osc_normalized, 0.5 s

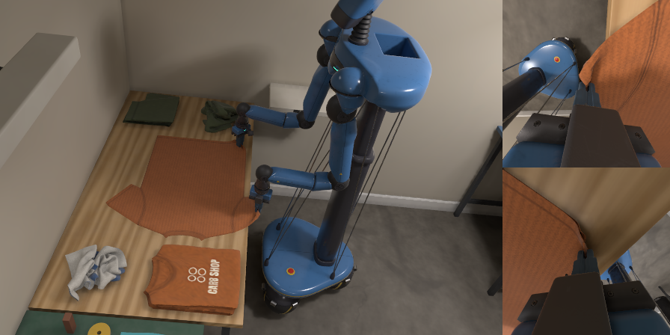R 440 -256 32, 1 0 -100, -71 -71 -1, 5. L 329 218 39, 0 0 -100, 97 -23 0, 5. Base. Camera 461 1571 1479, -4 -75 -66, -99 -3 10

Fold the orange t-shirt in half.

[-0.284, 0.002, 0.023, 0.000, 0.000, 0.000, 0.86, -0.286, 0.002, 0.042, 0.000, 0.000, 0.000, 0.86, 0.000, 0.000, 0.000]
